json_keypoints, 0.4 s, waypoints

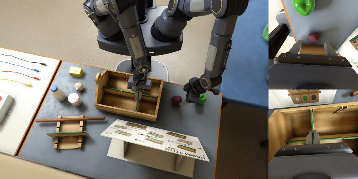R 418 4 869, 34 -6 -94, -18 -98 0, 3. L 405 235 883, -8 -33 -94, 97 -23 -1, 81. Base. Camera 860 35 1892, -43 -5 -90, -5 100 -3
{"right": {"points": [377.3, 11.1, 981.4, 420.3, 15.0, 868.8, 416.2, -7.8, 868.8]}, "left": {"points": [415.3, 275.2, 996.1, 454.6, 223.8, 883.1, 356.2, 246.8, 883.6]}, "base": [0.0, 0.0, 0.000]}

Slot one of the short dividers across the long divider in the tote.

{"right": {"points": [377.3, 11.1, 971.3, 420.0, 13.5, 858.8, 416.4, -6.3, 858.8]}, "left": {"points": [415.4, 274.2, 996.6, 454.6, 222.8, 883.5, 356.3, 245.8, 884.1]}, "base": [-0.8, -0.4, 0.001]}
